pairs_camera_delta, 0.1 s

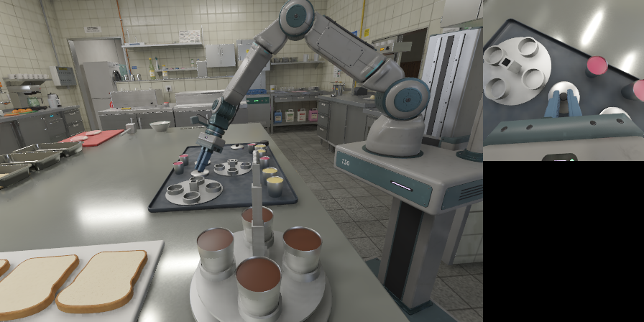R -147 23 824, -38 92 -2, -60 -23 76, 14. Camera 1170, -5 -94 -33

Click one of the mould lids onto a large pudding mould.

position x=+0 y=-18 z=-9 grip=-14
